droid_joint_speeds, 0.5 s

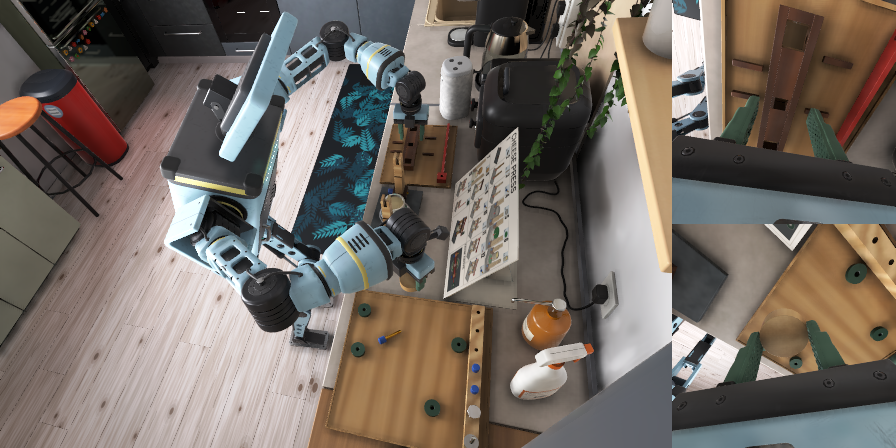R joints 138 45 -114 88 -71 88 -6, 538 -302 1090, 1 -1 -100, 70 -71 1, 53. L joints 125 49 -113 93 100 -77 -56, 526 307 975, 0 -1 -100, 99 -12 0, 57. Torso joints 457. Base. Camera 570 -783 2028, -21 55 -81, 98 12 -17

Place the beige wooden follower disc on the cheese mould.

[0.16, -0.28, 0.13, 0.28, 0.21, 0.01, 0.54, 0.61, 0.00, 0.00, 0.00, 0.00, 0.00, 0.00, 0.00, 0.48, 0.000, 0.000, 0.000, 0.000]
